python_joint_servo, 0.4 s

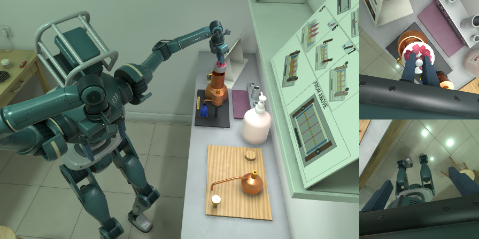R joints 152 33 -109 101 -38 99 -117, 328 -129 488, 0 0 -100, 0 -100 0, 110. L joints 100 116 -75 74 -108 99 -153, 135 777 291, 8 24 -97, 96 -30 0, 15. Torso joints 423. Base. Camera 871 -408 1117, -49 55 -68, 75 66 -1
right.servo_j([2.650, 0.583, -1.907, 1.759, -0.661, 1.730, -2.048])
right.gripper.move(0.110)
left.servo_j([1.743, 2.022, -1.301, 1.296, -1.892, 1.723, -2.679])
left.gripper.move(0.015)
torso.move(0.423)
base.move(0.000, 0.000, 0.000)

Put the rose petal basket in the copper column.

right.servo_j([2.649, 0.585, -1.908, 1.763, -0.662, 1.727, -2.047])
left.servo_j([1.762, 2.046, -1.342, 1.276, -1.897, 1.686, -2.714])
left.gripper.move(0.000)
torso.move(0.424)
